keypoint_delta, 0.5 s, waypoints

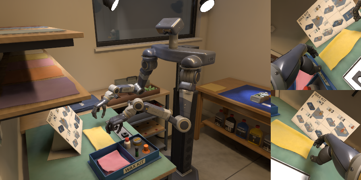R -293 686 1271, -13 96 -24, -82 -24 -52, 36, tips 15 21 124, 24 73 126, 6 72 126, -10 40 66, -22 39 59. L -154 660 1023, -22 98 -1, 95 22 22, 36, tips 15 -21 124, 24 -72 125, 6 -73 125, -10 -40 66, -21 -39 59. Base. Camera 1576, -1 35 94, 100 3 0

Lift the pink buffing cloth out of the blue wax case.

R480443528534486456536494468t500500500i500500500m500500500r500500500l501500499 L505474409526500479522509548t500500500i500499499m500500500r500500500l500500500 B500500500
